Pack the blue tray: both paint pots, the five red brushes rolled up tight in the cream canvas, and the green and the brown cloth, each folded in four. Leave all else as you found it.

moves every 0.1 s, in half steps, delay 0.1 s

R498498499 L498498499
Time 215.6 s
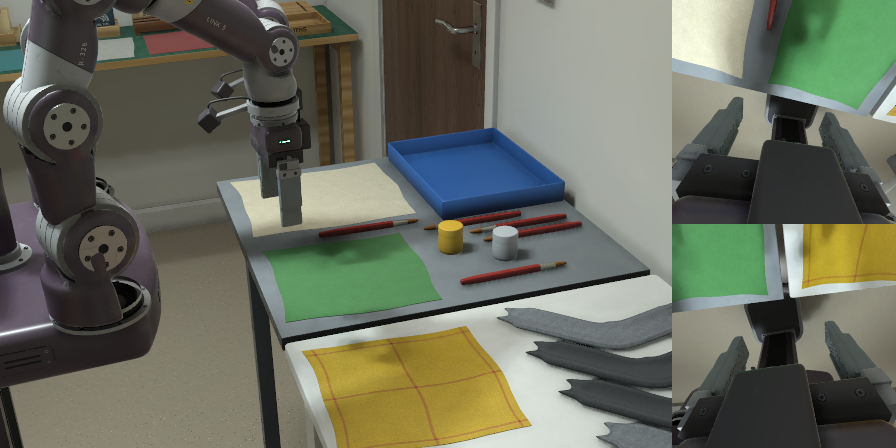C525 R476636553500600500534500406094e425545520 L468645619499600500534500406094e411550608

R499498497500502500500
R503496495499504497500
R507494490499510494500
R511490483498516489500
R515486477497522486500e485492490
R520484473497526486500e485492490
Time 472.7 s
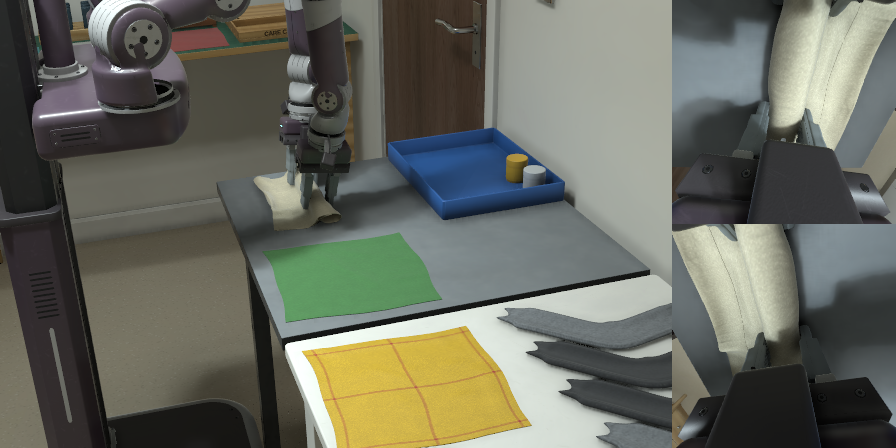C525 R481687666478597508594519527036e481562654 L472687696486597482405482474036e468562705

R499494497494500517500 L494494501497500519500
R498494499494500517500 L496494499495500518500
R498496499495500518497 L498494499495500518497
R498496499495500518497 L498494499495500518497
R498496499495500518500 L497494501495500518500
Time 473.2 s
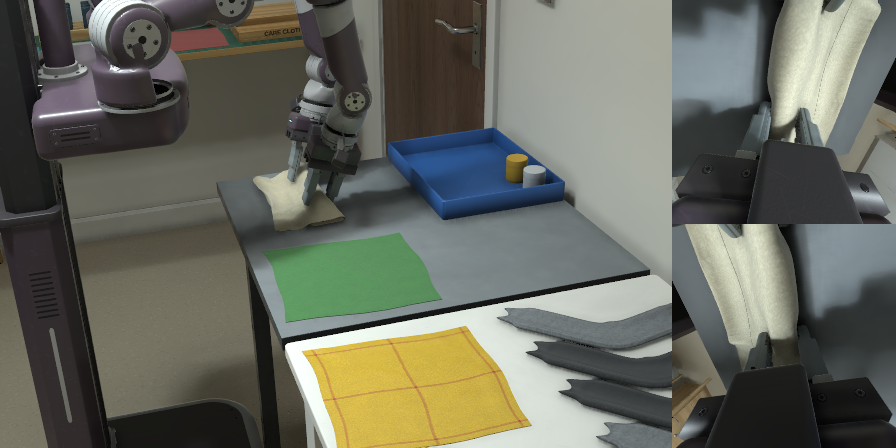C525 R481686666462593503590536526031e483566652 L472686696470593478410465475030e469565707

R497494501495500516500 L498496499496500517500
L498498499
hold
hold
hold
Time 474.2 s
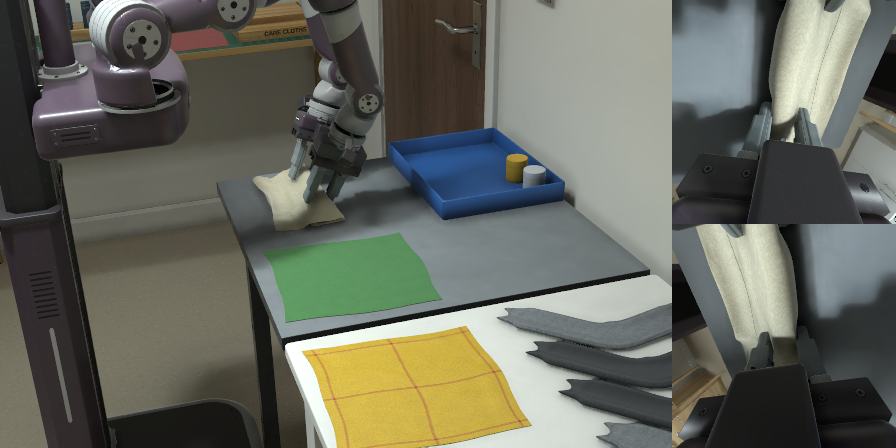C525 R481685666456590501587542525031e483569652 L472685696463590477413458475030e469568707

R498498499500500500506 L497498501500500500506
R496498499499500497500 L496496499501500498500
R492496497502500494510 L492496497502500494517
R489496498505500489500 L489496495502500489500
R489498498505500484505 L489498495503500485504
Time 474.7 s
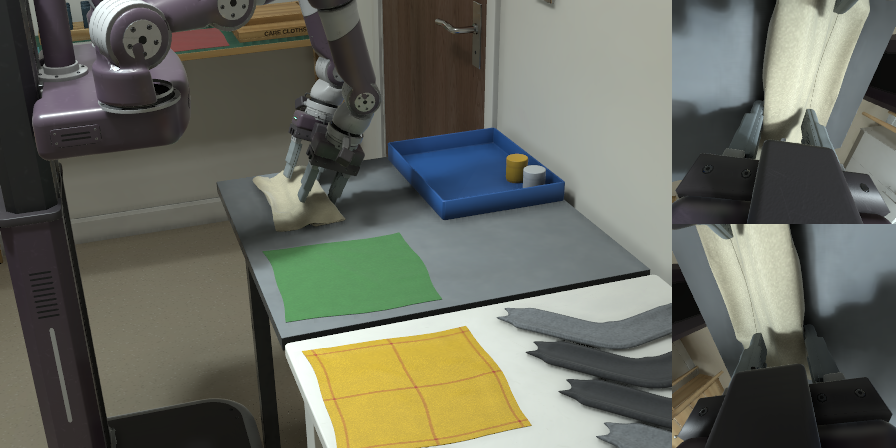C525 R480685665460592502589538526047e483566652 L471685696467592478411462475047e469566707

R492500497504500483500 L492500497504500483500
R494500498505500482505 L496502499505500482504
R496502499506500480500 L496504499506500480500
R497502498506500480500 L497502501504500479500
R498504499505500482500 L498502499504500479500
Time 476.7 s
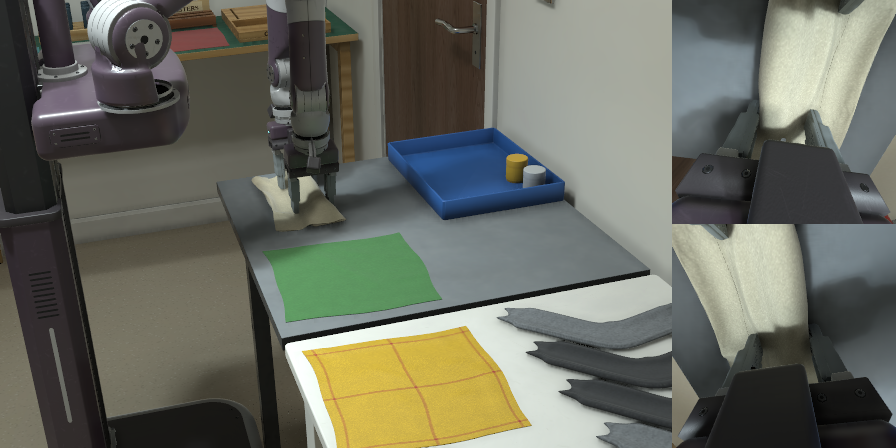C525 R480688665496599513596501527057e475561654 L470688695503599487404500473055e461561702

hold
R498500499 L497500501
R498502499
L498502499
R497502501501500498497 L498502499501500498497
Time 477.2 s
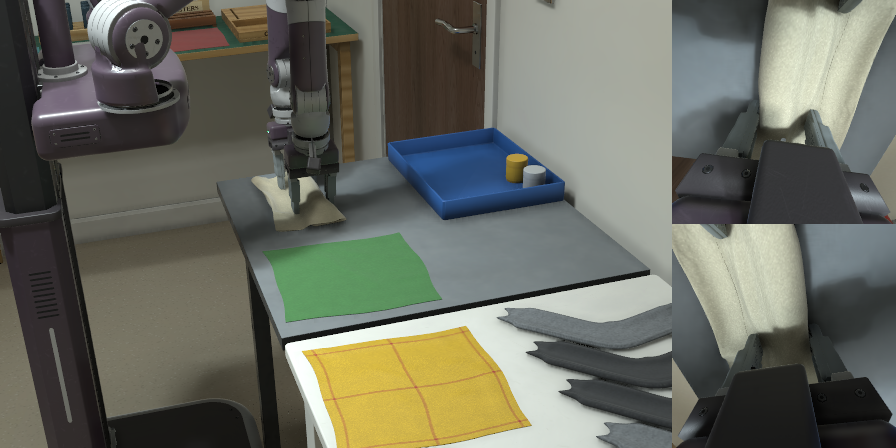C525 R480688665496599513596501527057e475561654 L470688696503599487404500473055e461561702

R500502500 L500502500
R502500501500500500495 L503502499500500500494
R504500501 L504502501
R506500502500500500496 L504500501500500500496
R503500502 L504500501
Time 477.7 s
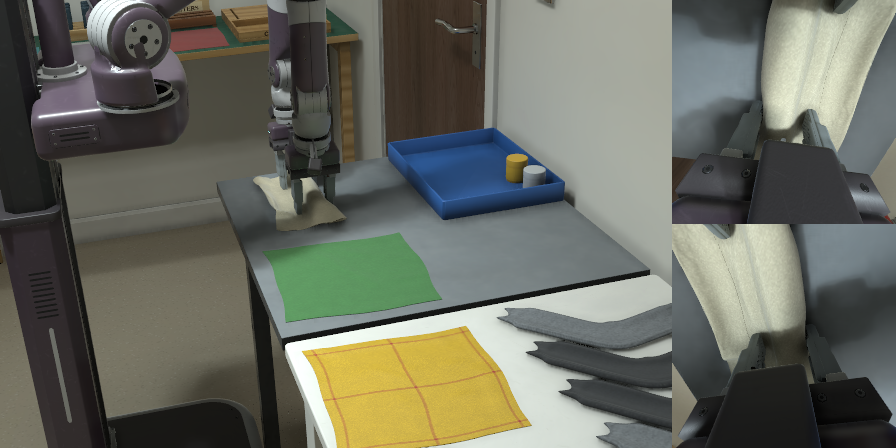C525 R480688666496599513596501528046e476562654 L471688696503599487404499473046e462561702

R503500502500500500496 L503502499501500498496
R503500502 L503500502
R504500501501500498494 L503500502500500500495
hold
R500502500 L500502500498500499497
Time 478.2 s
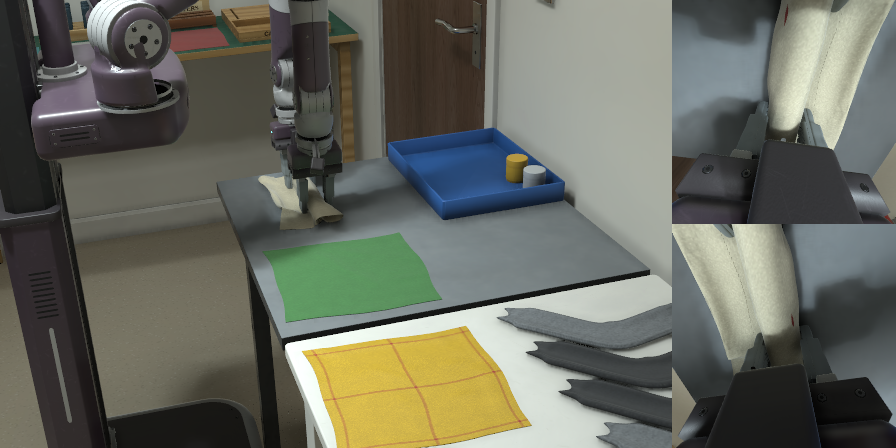C525 R481688666496599513596500528038e476562654 L472688696503599488404499472038e463561702

hold
R500500500498500499494 L498500499501500498495
hold
hold
hold
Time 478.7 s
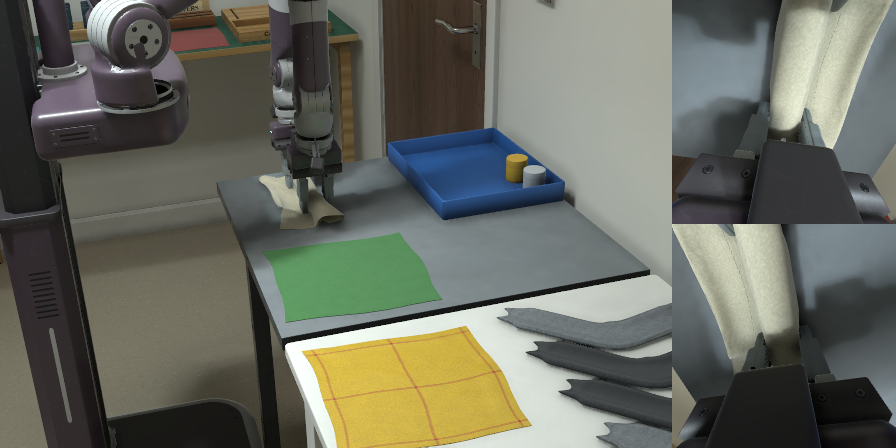C525 R481688666496599512596501528036e476561655 L472688696504599488404500472035e462561702

R502500501501502498494 L500502500500502500494
hold
L497502498
R500500500500500500504 L497500498
L497500498500500500494
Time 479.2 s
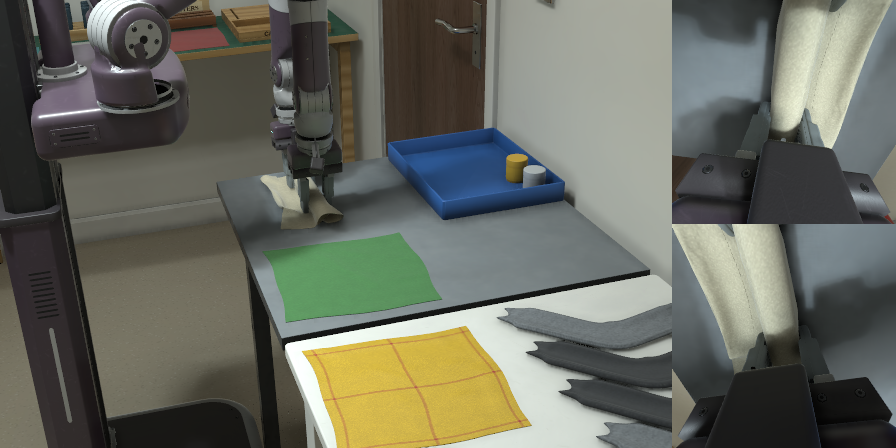C525 R481688666496599513596500527034e476561654 L472688696504599488404500473032e462561702

L497502498
hold
R497502501500500500504
L496500499499502502504
hold
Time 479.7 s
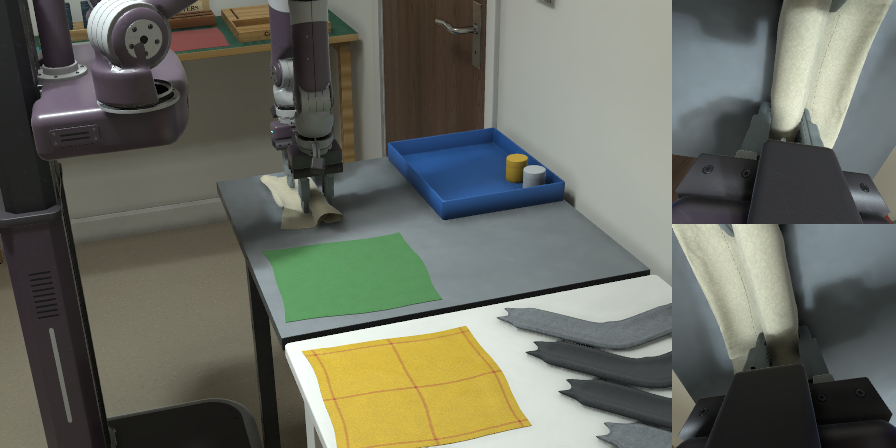C525 R481688666496599513596500527034e476561654 L472688696504599488404500472032e462561702

R498500499
hold
hold
hold
hold
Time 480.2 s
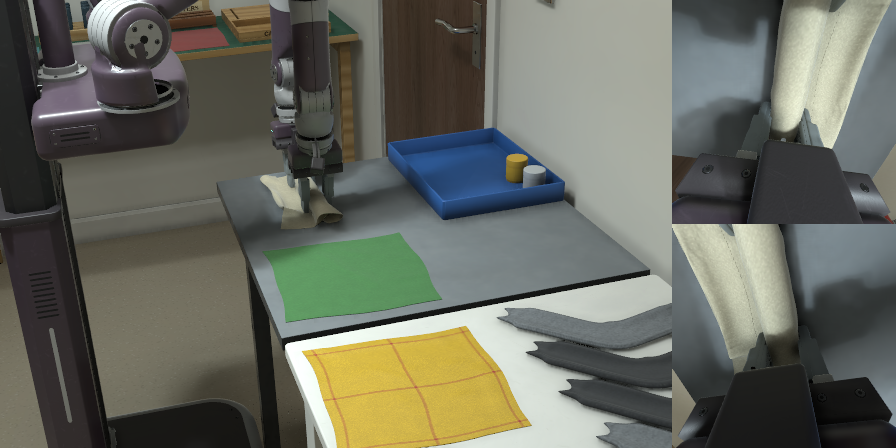C525 R481688666496599513596500527033e476561654 L472688696504599487404500473031e462561703

R498500499500500500504
L497502498500500500500
hold
hold
L496502499500500500504
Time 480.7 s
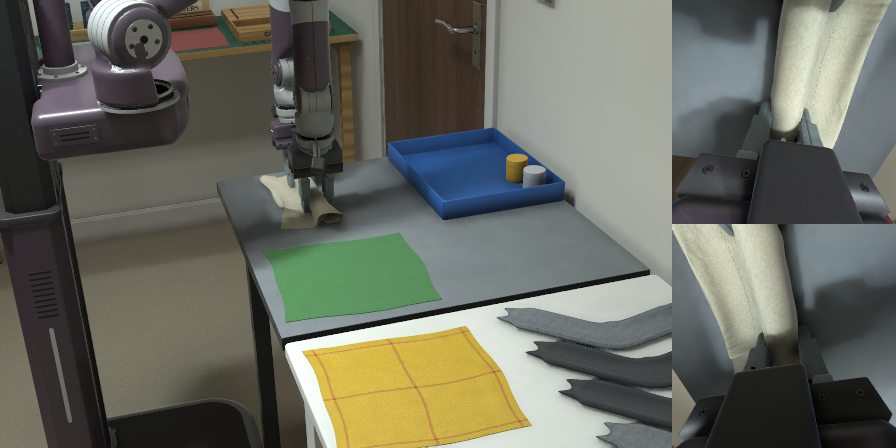C525 R481688666496599513596500527033e476561654 L472688696504599487404500473031e462561703

hold
hold
hold
hold
hold
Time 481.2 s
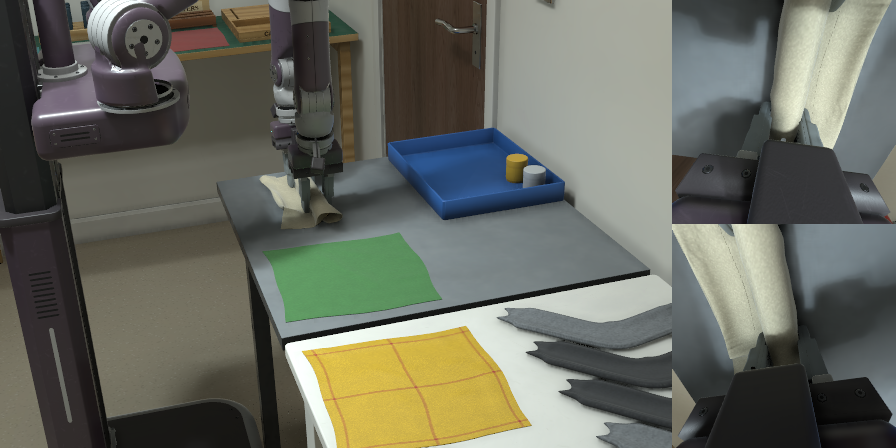C525 R481688666496599513596500527033e476561654 L472688696504599487404500472031e462561703

hold
hold
R497502501500500500504
hold
R498500499
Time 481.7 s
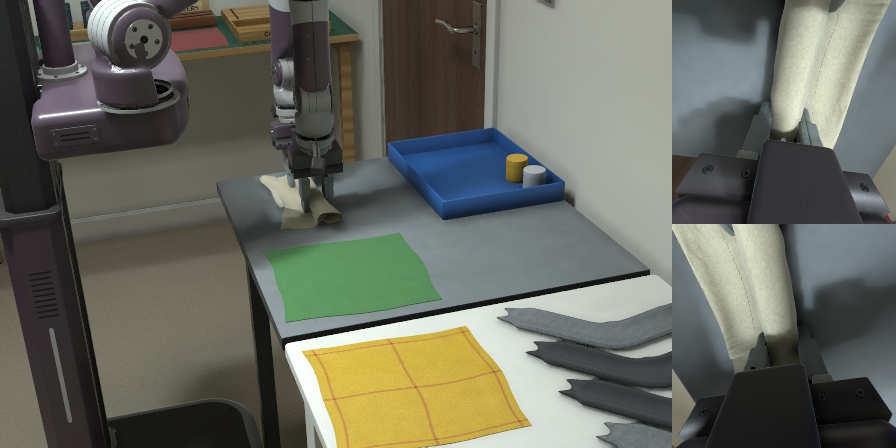C525 R481688666496599513596500527032e476561654 L472688696504599487404500472030e462561703

hold
hold
hold
hold
hold
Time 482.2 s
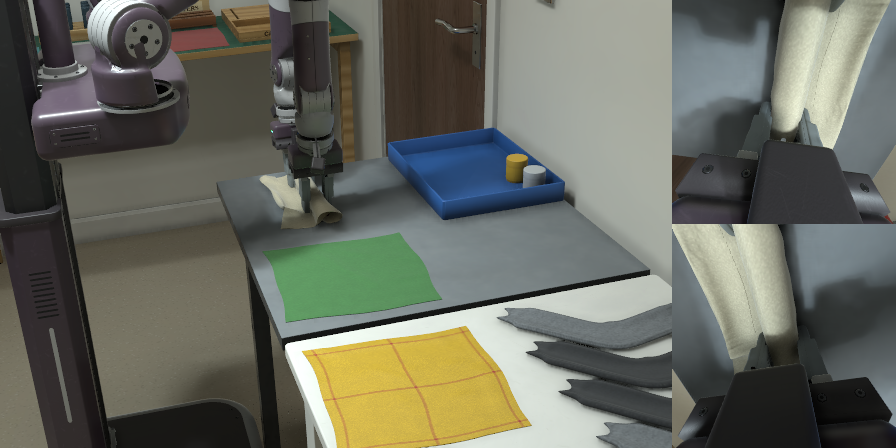C525 R481688666496599513596500527032e477561654 L472688696504599487404500472030e462561703

L496502499500502500504
hold
hold
hold
hold
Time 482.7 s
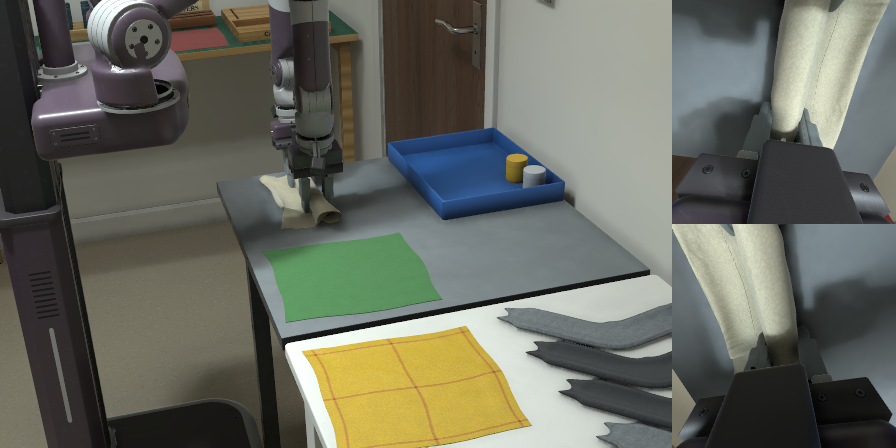C525 R481688666496599513596500527032e477561654 L472688696504599487404501473030e462561703

hold
hold
hold
hold
hold
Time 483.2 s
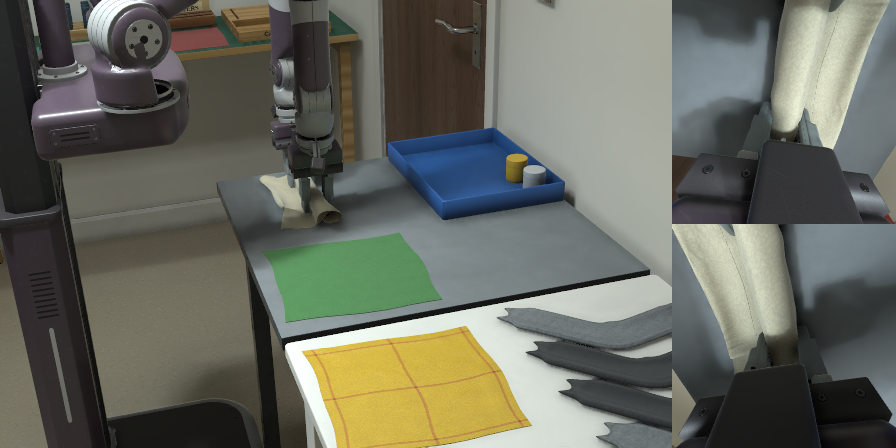C525 R481688666496599513596500527032e477561654 L472688696504599487404501473030e462561703

hold
hold
hold
hold
R498500499500500500504
hold
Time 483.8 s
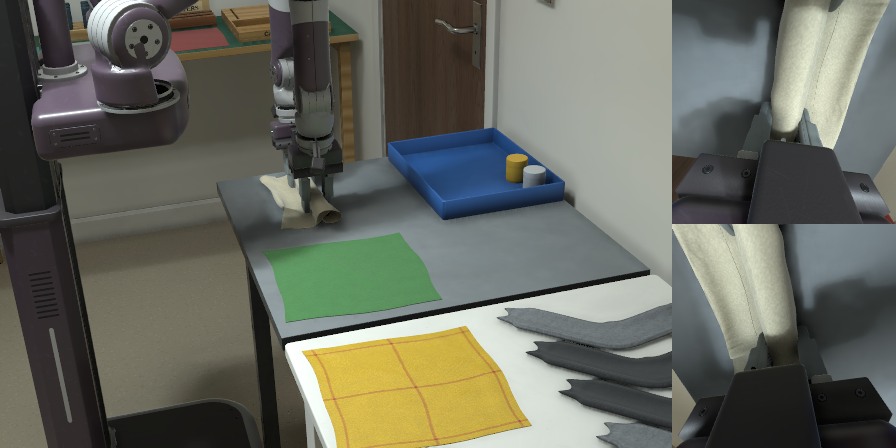C525 R481688666496599513596500527032e477561654 L472688696504599487404501473030e462561703

hold
hold
hold
hold
hold
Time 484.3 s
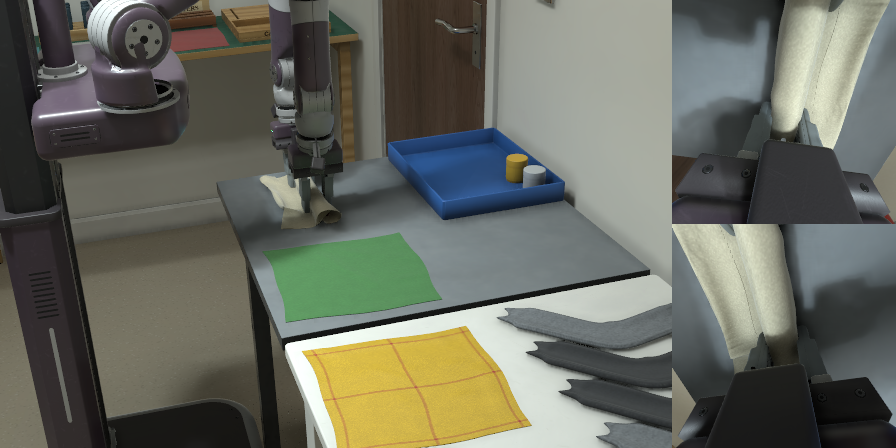C525 R481688666496599513596500527031e477561654 L472688696504599487404501473030e462561703

hold
hold
hold
hold
hold
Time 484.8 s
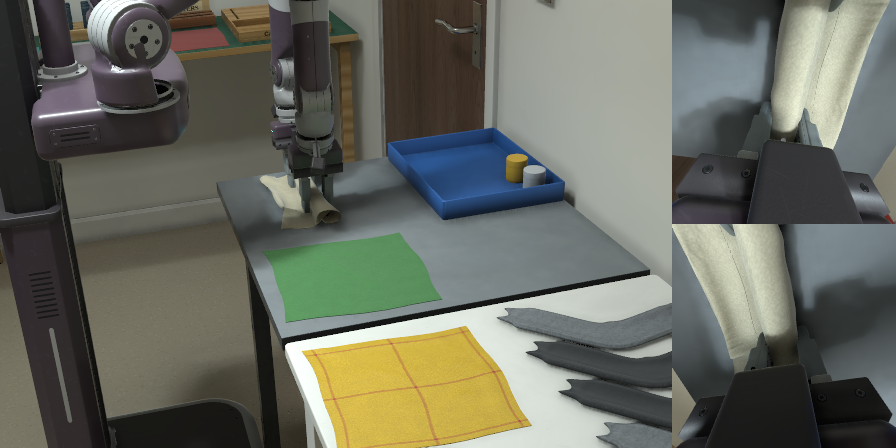C525 R481688666496599513596500527031e477561654 L472688696504599487404501473030e462561703

hold
hold
hold
hold
hold
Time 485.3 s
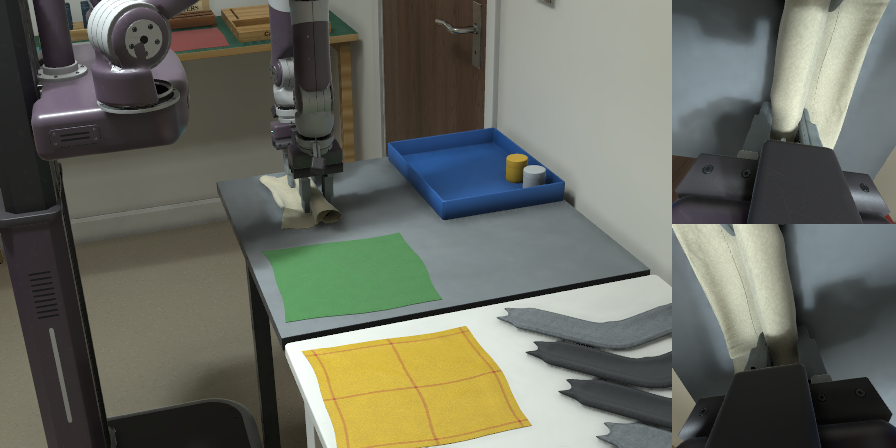C525 R481688666496599513596500527031e477561654 L472688696504599487404501473030e462561703

hold
hold
hold
hold
hold
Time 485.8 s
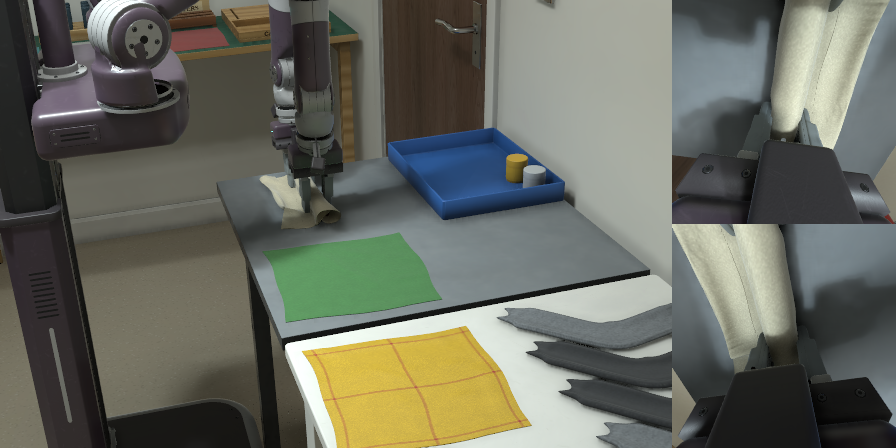C525 R481688666496599513596500527031e477561654 L472688696504599487404501473030e462561703

hold
hold
hold
hold
R498500499499500502500 L496502499499500504500
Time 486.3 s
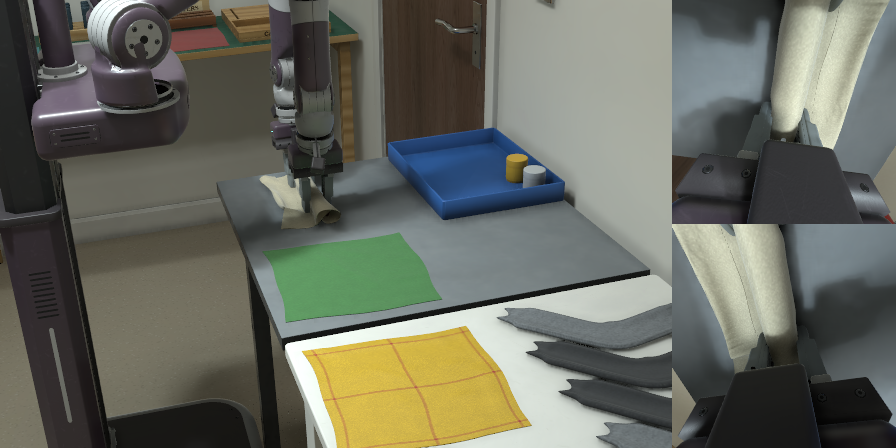C525 R481688666496599513596500527031e477561654 L472688696504599487404501473030e462561703

R499500502498500503504 L497500498498500506500
R499498504499500509500 L499498497498500511500
R499496502497500512500 L498498496496500514500
R497496501497500515504 L493500496495500516504
R498496499495502516504 L494500498495500516504
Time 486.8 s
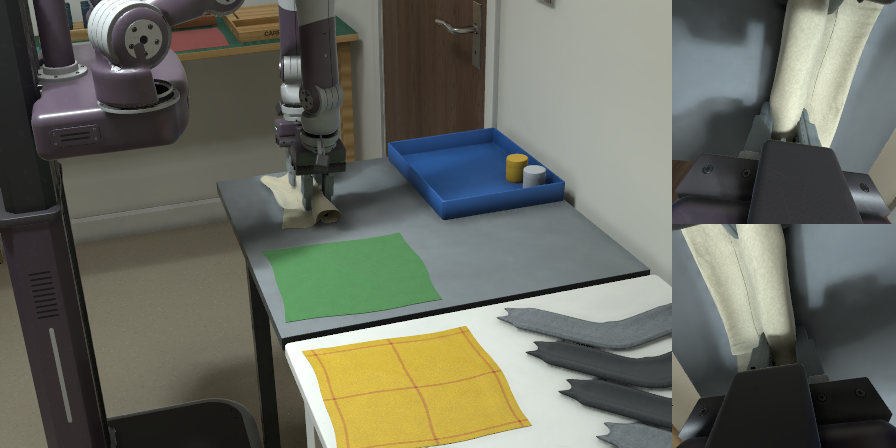C525 R481687666487599510596509528026e479561655 L472687696495599485404491473026e467561704

R497496498494502517504 L496498499496500517504
R498496499495500518500 L496496499495500518500
R498496499494500520500 L496494499494500520500
R498494499494500520500 L497494501496500521500
R498494499494500520500 L497494501496502521500
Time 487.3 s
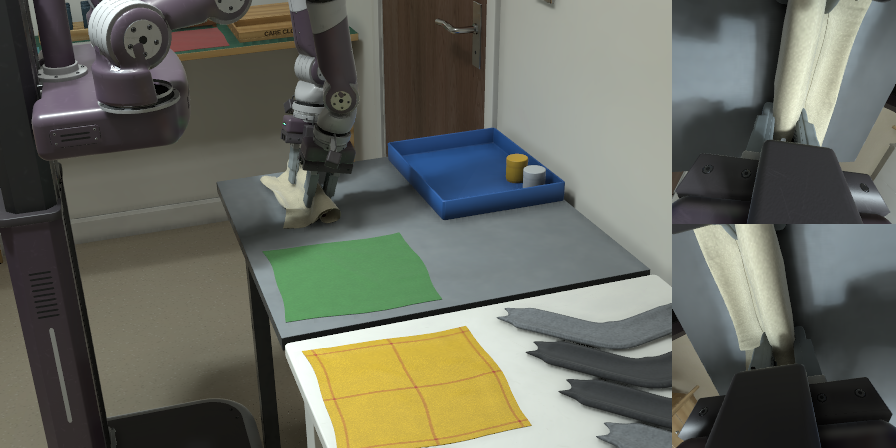C525 R481686666471596505593527526025e481564653 L472686696478596480407473474025e468563706

R498494499494500520500 L496494499494502520500
R498494499494500520500 L496494499494500520500
R498494499494502520500 L497494501494500520500
R498496499494502520500 L497496501494500520500
R498496499495500518500 L496496499494500520500
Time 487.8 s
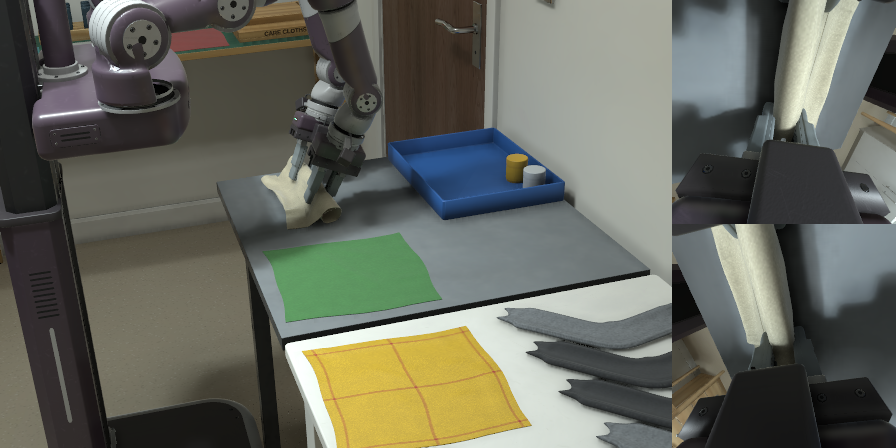C525 R481685666454589500586545524024e483570652 L471685696461589476414456476024e469569708

R498496499495500518500 L496494499494500520500
R498494499494500520500 L496494499494502520500
R498494499496500521500 L497496498493502522500
R498496499496502521500 L497496498493500522500
R497496501494502520500 L497496498494500520500
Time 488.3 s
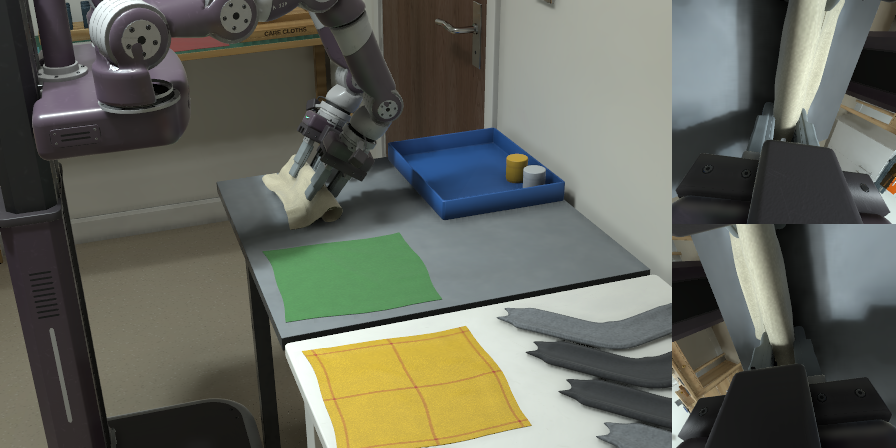C525 R481684666438579496576561522024e485578651 L471684696445579471424439478024e471577709

R497496501494500520500 L497496498492500519500
R497496501494500520500 L497496498493498514500
R497496501494500520500
R496496499497500515500 L498498496499500502500
R496498499499502509500
